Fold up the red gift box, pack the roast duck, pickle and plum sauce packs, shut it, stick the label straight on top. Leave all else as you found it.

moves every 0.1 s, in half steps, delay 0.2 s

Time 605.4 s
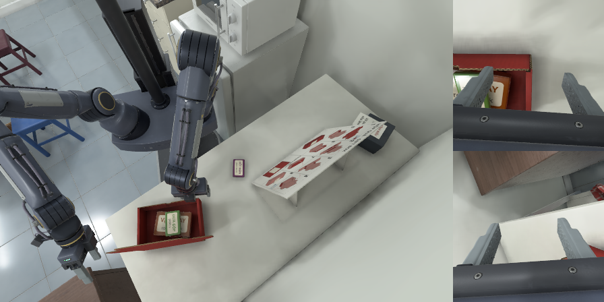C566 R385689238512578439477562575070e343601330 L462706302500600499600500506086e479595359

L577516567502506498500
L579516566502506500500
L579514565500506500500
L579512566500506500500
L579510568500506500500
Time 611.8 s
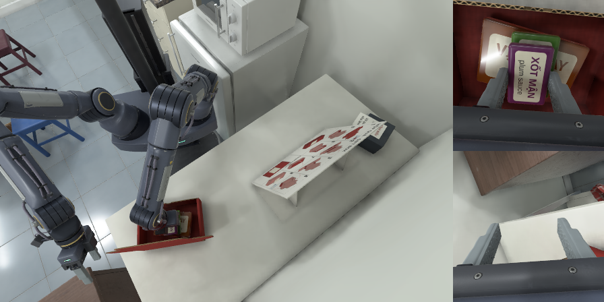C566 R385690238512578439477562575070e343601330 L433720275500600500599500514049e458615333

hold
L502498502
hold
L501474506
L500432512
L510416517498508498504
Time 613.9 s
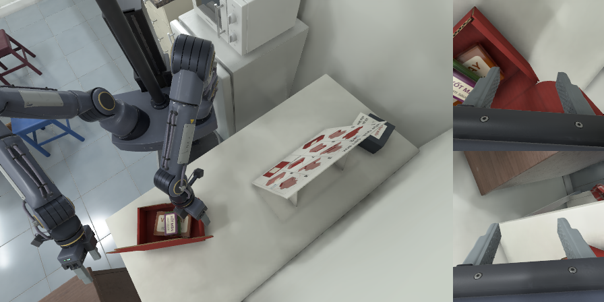C566 R385690238512578439477562575070e343601330 L466699278518594470576467444070e476596356

L543486492490532487500
L541486491490532487500
L538486485490534487500
L538486481490534487500
L535486475490534487500
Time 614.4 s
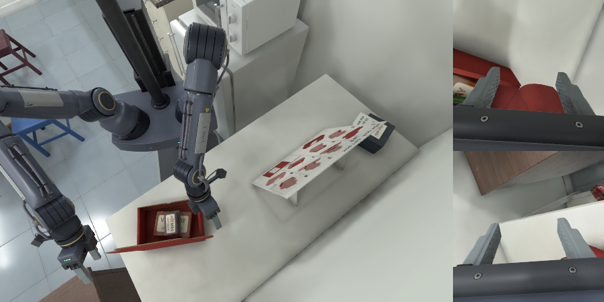C566 R385689238512578439477562575070e343601330 L478695275517588456550454427070e483595361

L532486468490532487500
L528486454490534487500
L523486443490534487500
L518486433491534489500
L515486428491534489500
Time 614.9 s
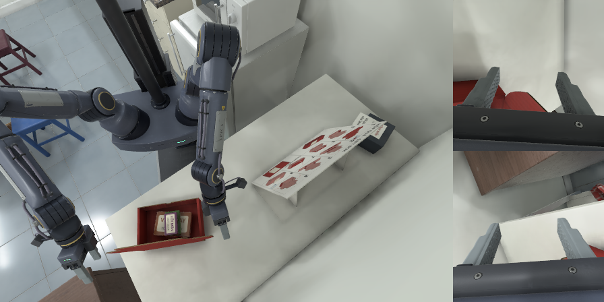C566 R385689238512578439477562575070e343601330 L486692265511583445519444420070e491598360

L513488444491526491500
L505492475
hold
L498498502
hold
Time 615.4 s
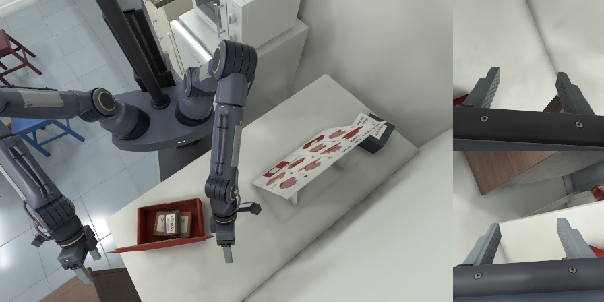C566 R385689238512578439477562575070e343601330 L489689252505578438498438422070e497603355

R520500497502500500500 L479500495502500500500
R556500493504498499500 L443500483504502499500
R563500492504498501500 L435500482504502499500
R538500501 L461500493502500500500
R514498512 L485498508
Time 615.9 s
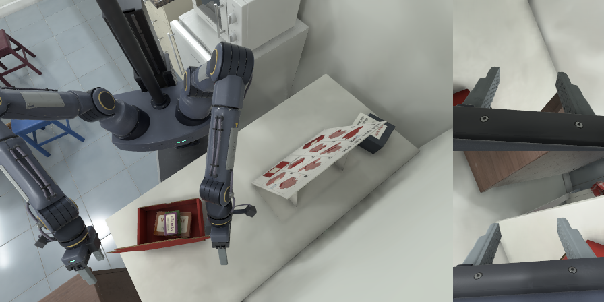C566 R393690237512579441476560576070e347603326 L482690249504579439497439421070e493604351

R507496519 L490498517
R503498524500502498500 L489498522500498502500
R502498528501506494500 L489498528499492506500
R505498536501510490500 L486498532499490508500
R511496539501512490500 L480496535499490510500
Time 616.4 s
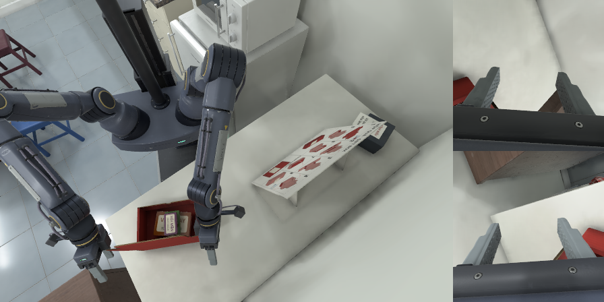C566 R395690241511580441477560577070e348601329 L478690252505580440499440420070e490601353

R519494538503510490500 L474494534501490510500
R525494535507506491500 L467494528503494510500
R526492531511500493500 L467492522509500511500
R530490530517492492500 L464490521514506514500
R532486526521484487500 L464486519516514516500
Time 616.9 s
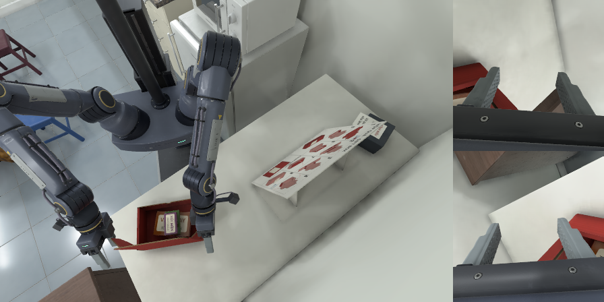C566 R398689250513581443487558580071e348598333 L473690260503581441508441419070e489598358

R531482522520478485500 L466482514514522518500
R529482519518476484500 L467482510513524521500
R526484515516478482500 L473484508513522523500
R521486509516480480500 L476486505511522523500
R519490508516478480500 L480490503509522525500
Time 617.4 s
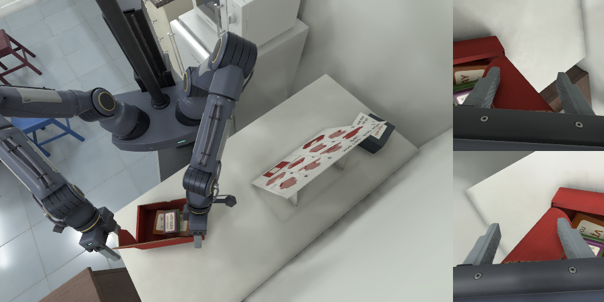C566 R406686255530587461478546586070e339602331 L464686263481587454503454411070e501604358

R513494506510484485500 L484494502507516519500
R506496503505494491500
hold
hold
hold
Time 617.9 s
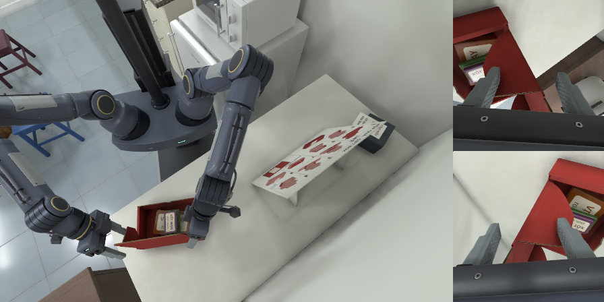C566 R409684256546585474472541587070e334608327 L461684264463585463497459409070e507609356

R495516507494496501480 L501514506496504499480
R491530511490492503500 L500528512492506497500
R492522515494494501500 L498524518494504497500
R496506519498496500500 L499506520
R497500527498498500482 L497500527498502498500
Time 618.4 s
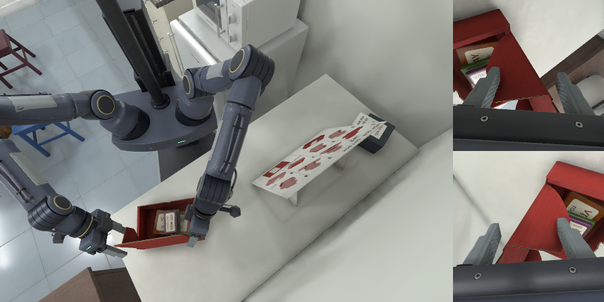C566 R408688258546585473469544584070e332608328 L461688265463584461494456410070e508609357

R496502535496498501494 L494502533496502499490
R497506539494498499500 L493506539494502499500
R497508539490498499496 L493508539492502499496
R497512537486498500500 L495512537488504498500
R497516537484496500500 L495518537483504496500
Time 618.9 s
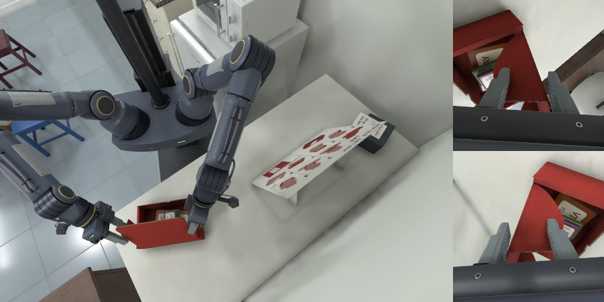C566 R407689265546583470467548582042e331604334 L460689273464583458491453412042e509605363

R496522535482496500500 L494522535481504494500
R496524535482496500496 L494524535483504496496
R496526533486498500500 L494526533488502498500
R498528531490498501500 L496528531490502497500
R497528527494496503500 L495528527496504497500
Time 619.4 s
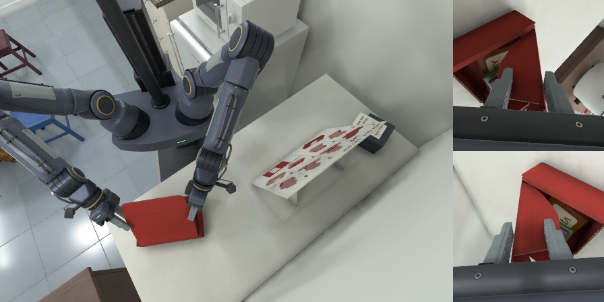C566 R406695274547578459465560572039e334599340 L458695282465578448486441421039e507602369

R499526524 L501526520499504496540
R500514514 L523502503502500498540
R501506506502500500497 L541474487502496498540
L530446466502492498540
L504428449501490496540
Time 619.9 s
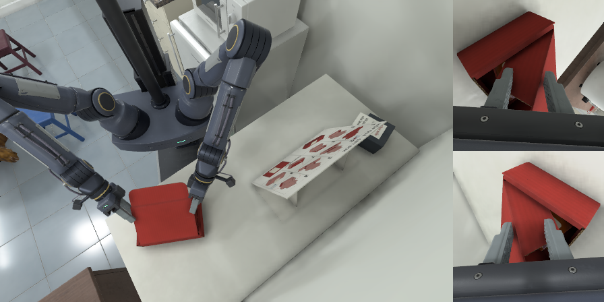C566 R405700279547576456463562569039e339597340 L461699286467577446484439423040e509602371

L481422448503486496540
L470424457505482493535
R498500502500500502500 L454434484507476491500
L441450512507472489500
L434466533508470487500
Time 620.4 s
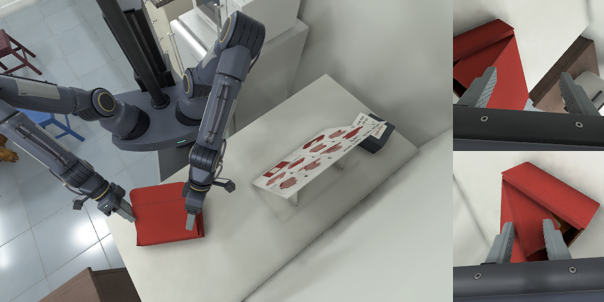C566 R405701279548577457463562569036e339597340 L459680274478581445491442419088e497595370

L429480543508468487500
L430494539508468487500
L437504530507470489500
L462504517503482494500
L487502508502494498500
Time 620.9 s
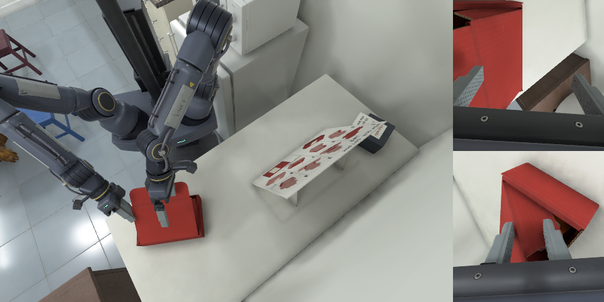C566 R405701280547577457463562569036e339597340 L441674282502586449509449415110e479590369

L500500502
hold
L499502508
L500528532
R500498502500500500539 L499554555500502500500
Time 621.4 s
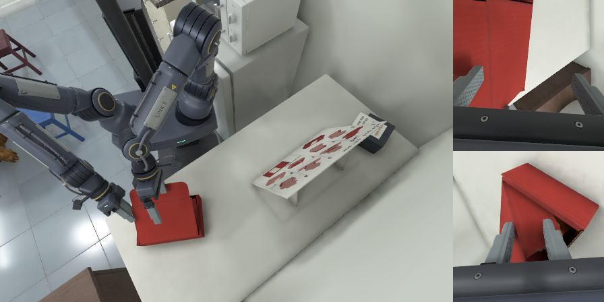C566 R405701279547577457463562569036e339597340 L437675283507586450512450414110e477590368

R486496504506502499500 L499562553
R469492506512504498500 L499558536
R472486502520506495500 L496562529
R499480492528508494500 L497570525
R519482488534508496500 L499574522
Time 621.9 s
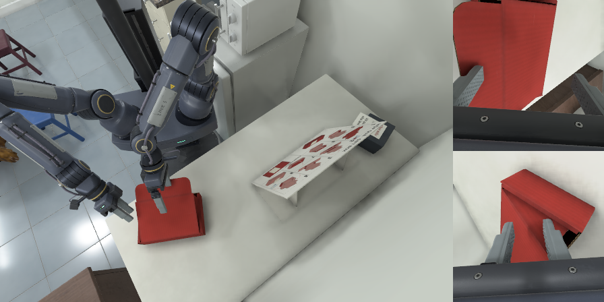C566 R400700280547579461465557574045e329601341 L437689293506586450512450414110e473590368

R527486487536506495500 L500564516
R525492487533506494500 L501548508
R522494485535508493500 L500542502
R524498485535508493500 L501534496
R525500487535506493500 L503528490
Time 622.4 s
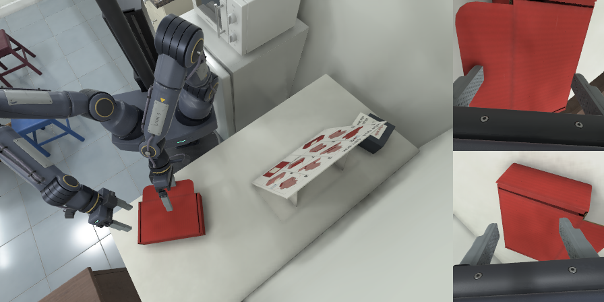C566 R405696276549586484473533590075e326609331 L436706297506586450512450414110e464593360

R525502487536506495500 L502522488
R522504485534508496500 L503514492
R524506485534508496500 L501506496
R524506485533508494500 L501502496498500500500
R524504485535508493500
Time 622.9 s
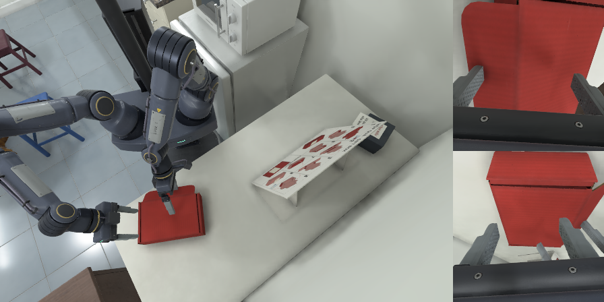C566 R411697272552585509480502598075e330620317 L436711295506587451512451414110e462595356

R522504485536506495500
R524506485536506495500
R524508485533508494500
R524508485533508494500
R524510485536508495500
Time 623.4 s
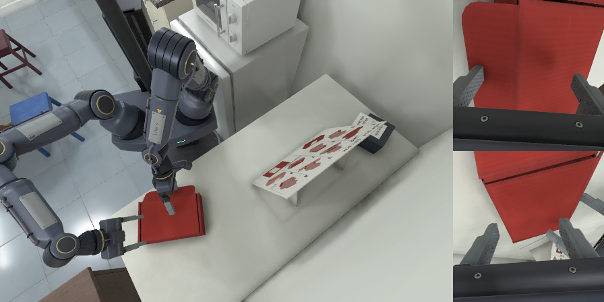C566 R418699267558575533486470594075e337633305 L436711295506587452511451413110e462595356

R524514485534508496500 L501494510504500501500
R524518485533508494500 L499482536516500502500
R528522494530506494500 L497474543525500503500
R532528510522504497500 L498474529529500504500
R524522515512502500500 L500478512531500504500
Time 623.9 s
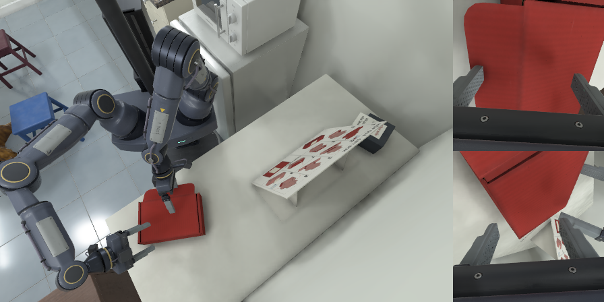C566 R424703263564558550490442581075e347649297 L436709300505591459512459410110e469594358

R511512509 L499480506531500504500
L497486504523500503500
L499492504512500502500
hold
hold
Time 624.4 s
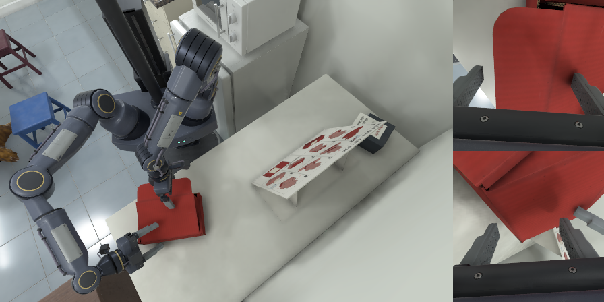C566 R428707265565554554491435576075e349652296 L436705302502598482513482403110e478597355

hold
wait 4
L503482496500498500500
L504470487500494500500
R501498504 L504476483
L504492483
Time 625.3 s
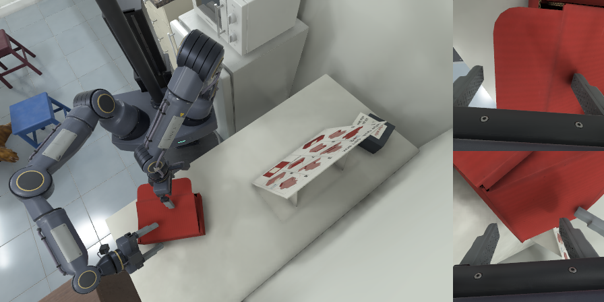C566 R428707265565554554491436576075e348652296 L436702301502599483514483403110e479596356

L504500483498500500500
L504504483494500499500
L503514477490500497500
L503522473488500498500
L504520471486500500500
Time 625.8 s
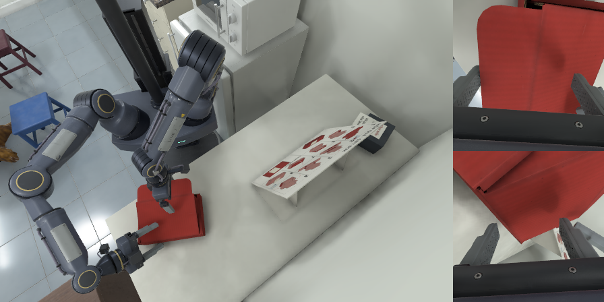C566 R428707265565554554491436576075e348652296 L437701296503598480516480403110e478597354

L504512467486500500500
L505510463488498500500
L505510461490498499500
L505506463
R503500510 L504502469
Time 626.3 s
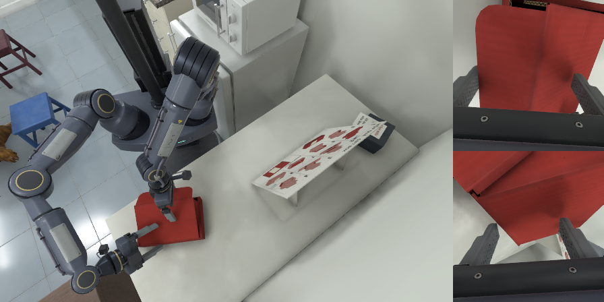C566 R427707264565555553491436577075e348651296 L438706288504596472515471405110e475599350

R506504513502494500500 L503500479
R510510517502492500500
R510516517
R505524511 L498496500
R504530512 L498496502
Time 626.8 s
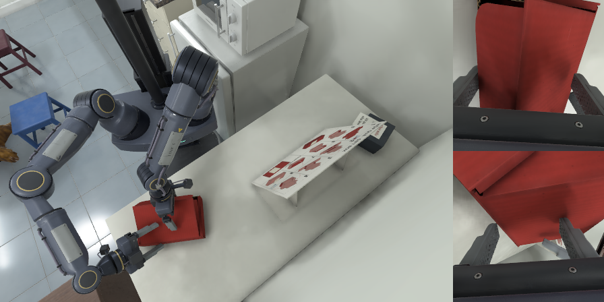C566 R428707265564554555489436576076e349652295 L439707283505595470515470406110e474601348

R503534510500498502500 L497492504
R502536512 L497486506
R502536514 L496482515
R500536512 L495474525
R501538510 L494466533
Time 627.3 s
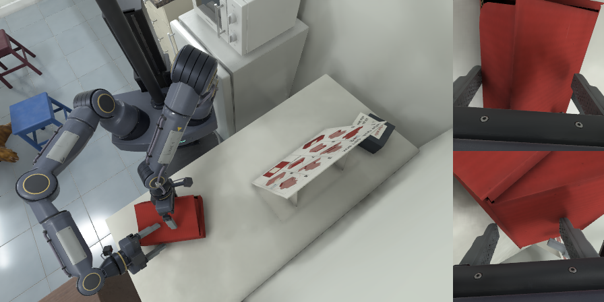C566 R429710265565551556488434574076e351656295 L439707285505595470515469406110e474600349

R501526508 L494462545
R501518506 L492458551
R501514506 L492456549
L495462539
L499478524
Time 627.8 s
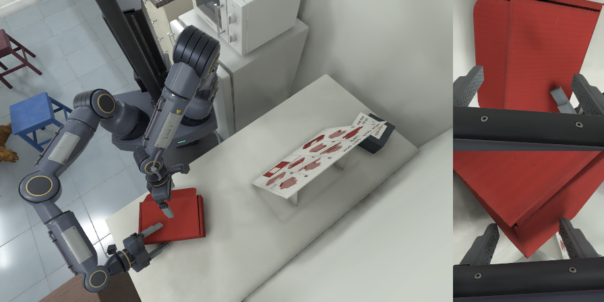C566 R429716266564553556488435575075e351658294 L437698295504595469516469406110e477593361

R501508504 L499492508
hold
hold
R501494504
R501480504
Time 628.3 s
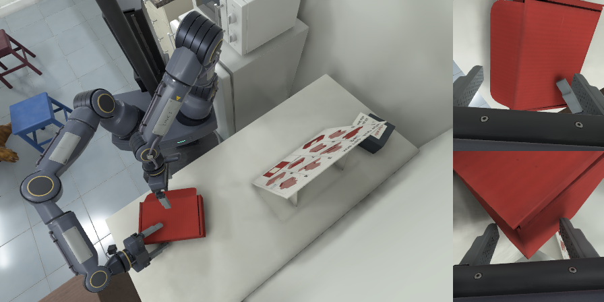C566 R429717266564553556488435575076e351658294 L436694299504595470516469406110e478592363

R501464504
R501460504
R501476504
hold
hold
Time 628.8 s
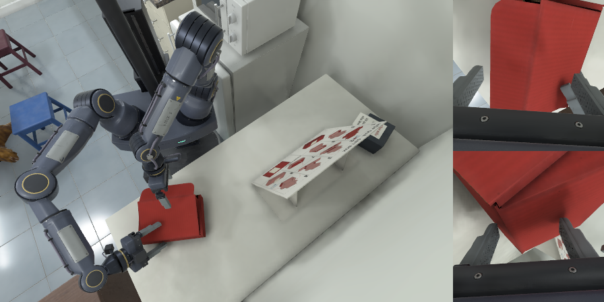C566 R429710266563554556488436576075e350653295 L436694299504595470516469406110e478592364

R502484502
R502472502 L500500500500500498500
R502478502
R500492502
L500498502
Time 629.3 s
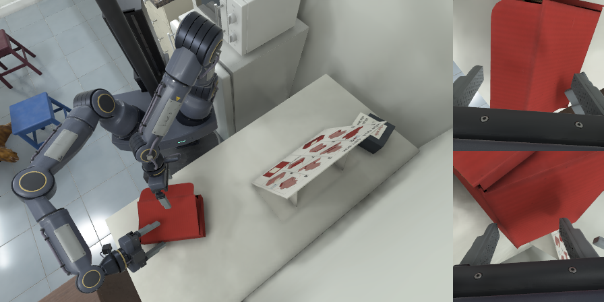C566 R429707266563554556488436576075e350651295 L436694299505595470515469406110e477592363

hold
L501502504498502500500
R500504502500504500500 L507520505494506499500
R500506502500508500500 L511540507488510500500
R500504502500508500500 L508548501486508500500
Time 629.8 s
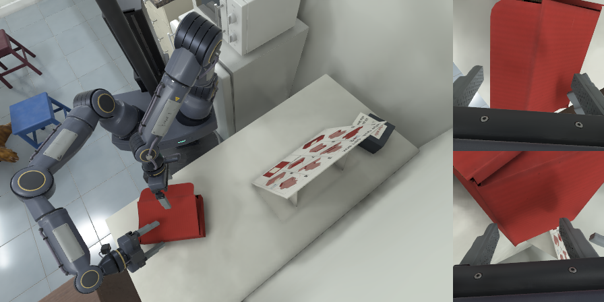C566 R429707266564554555489436576075e349651296 L437696299505594468513467406110e477592363

L505544493488502500500
L502530486490500499500
L502512484492500499500
L502492484492500499500
L504478481492500499500
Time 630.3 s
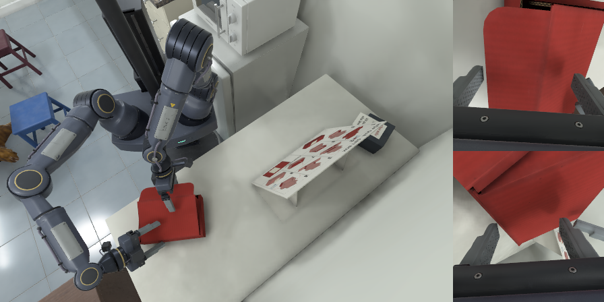C566 R429707266566554553492435576075e348651296 L438705296504591458510458410110e471593359

L503474477
L503480475
L503492475502500500500
L503504475506500501500
L505514475510500501500
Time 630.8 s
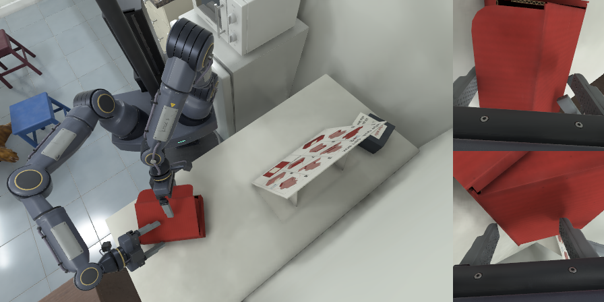C566 R429707266566554553492436576075e348651296 L439701290505590456510455411110e473594359

L503520473514500502500
L502522469516500502500
L502520469514500502500
R501506508498498502500 L502510482508500501500
hold
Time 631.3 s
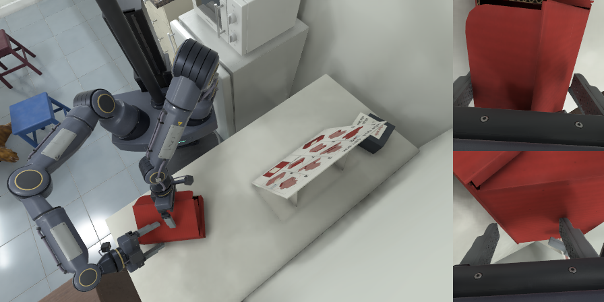C566 R429706265566553553492435575075e348651296 L440706283504595468510468406110e475600349

hold
L500494498
hold
R499506508 L499496496
R499502506 L501500492504500501500
R501496504 L500502488510500501500
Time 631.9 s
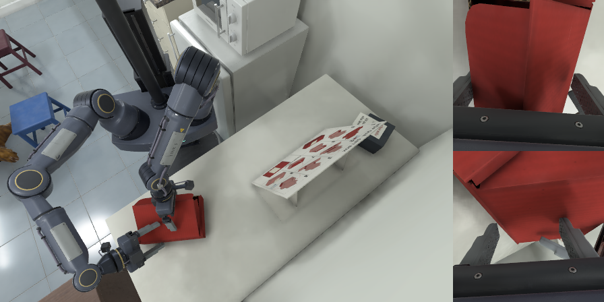C566 R429706265566553553492435575075e348651296 L440707282504595469510469405110e476601348

R500496502 L500504484512500502500
L500504486510498503500
R499504504498500500500 L499502494508498501500
R501512506 L500500498506500501500
R501518508 L498498502
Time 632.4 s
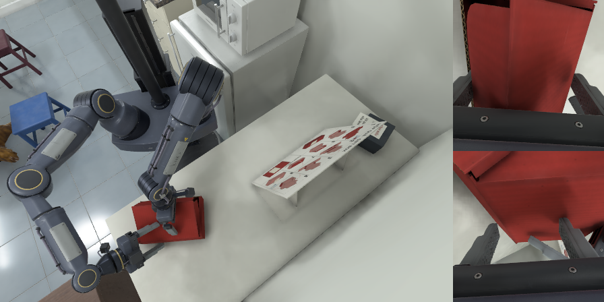C566 R429705265566554553492435576075e348650296 L440709280502597478510478403110e478605343

R501524508 L499496504
R501530506 L499494504
R501532504 L501492504
R501532504 L500492502498498500500
R501530504 L500492502496498501500
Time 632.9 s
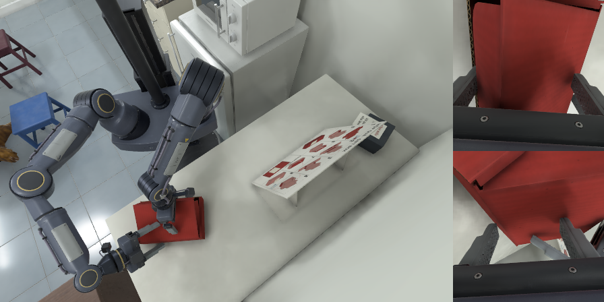C566 R429708265566552554491434575076e349653295 L440709281502598479510479403110e478605343

R499524506 L498490502496500501500
R499518506 L499490504496500499500
hold
L500496502498500500500
hold
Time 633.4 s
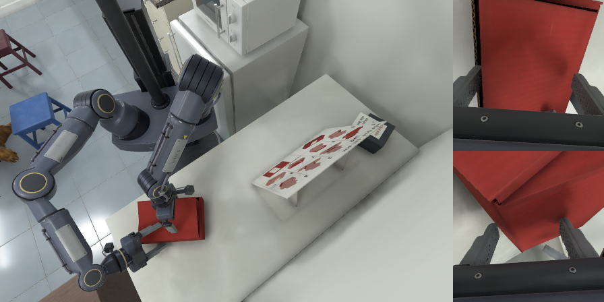C566 R429712265566553553492435575075e349654295 L440708282503597477510476403110e477604345

hold
hold
R501512504 L500494502496500501500
R501518504 L499492506
R501522504 L500488512492500499500
R501522504 L498484518490500499500
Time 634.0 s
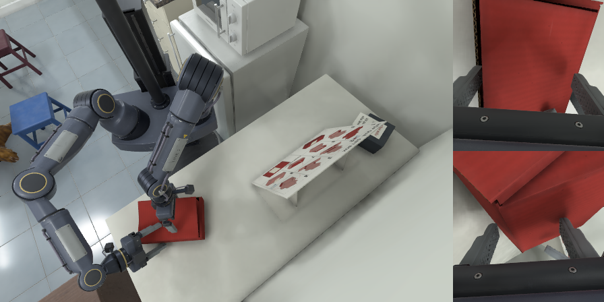C566 R429713265566553553492435575075e349655295 L440708282503597475510475404110e477603346

R501520504 L497476527492500499500
R502518502 L497470539496498501500
R500514502 L496464545498500500500
R500512502 L496458551
R500510502 L498458547
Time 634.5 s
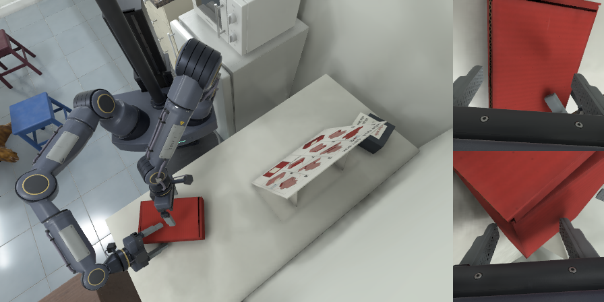C566 R429716265566553553492435576075e349657295 L439702289503595469510469405110e477597355

R500510502 L497464539
L499480520
hold
L500498502
hold
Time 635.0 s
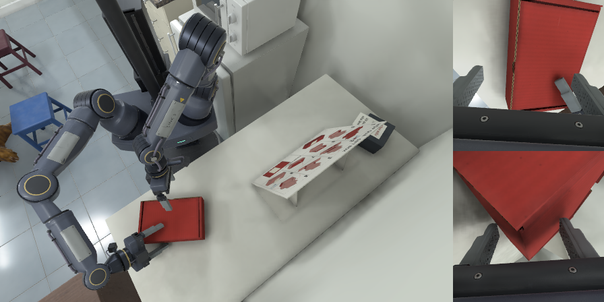C566 R429717265566553553492435576075e349657295 L438694298503595469510469405110e480593363

R498498500 L508500503498500500460
R478466489496504502500 L545506504496504501460
R457430475494506503500 L585510505494508499460
R441418477487502508500 L606512513492510499500
R438430490480496515500 L607514517490510499460
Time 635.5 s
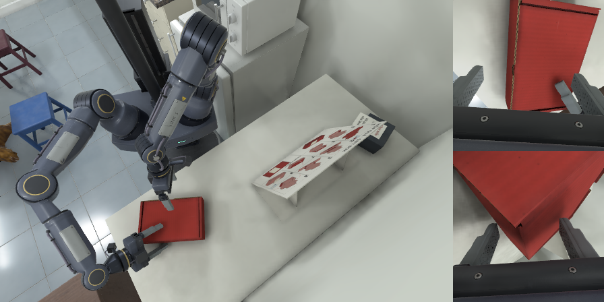C566 R426713263566554551494436576075e346652296 L444695298502595468508468406105e484592367

R443454511475492521500 L605514521490510499467
R453476528473492522500 L604514523488508500500
R458490538473490522500 L602514525486504500500
R461492539471490524500 L600512527484500500500
R458488536471490524500 L603512529482498500500
